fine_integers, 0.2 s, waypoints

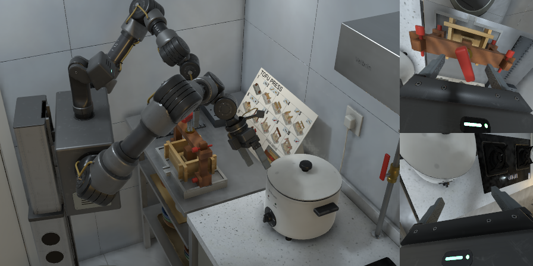R 566 -241 293, 42 -41 -81, 18 -84 51, 110. L 422 128 254, -1 0 -100, -23 97 0, 95. Base. Camera 112 -1501 1316, 17 81 -56, 98 -21 0
56646,-24098,29291,25677,3939,5003,11000,42173,12758,25446,3663,-31152,-50,9450,0,0,0

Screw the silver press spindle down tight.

56650,-24117,29261,25681,3939,5003,11000,42073,12673,25432,11863,-29058,-157,9450,6,0,-3
